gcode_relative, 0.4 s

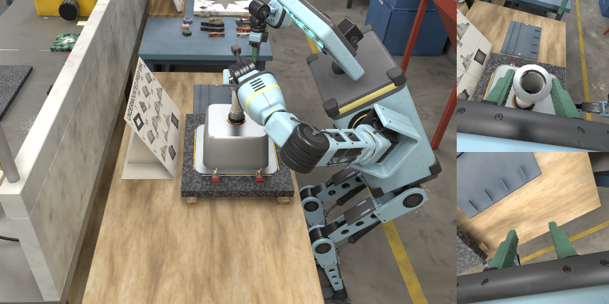R 369 -483 188, 0 -1 -100, -28 -96 0, 50. L 476 -10 332, 0 -79 -62, -100 1 -1, 57. Base. Camera 580 1259 1076, -5 -77 -63, -100 4 3

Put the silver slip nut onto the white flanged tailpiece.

T2 G91 G1 X-0.3 Y-0.4 Z-8.4 A0.0 B0.0 C0.0 S46.6
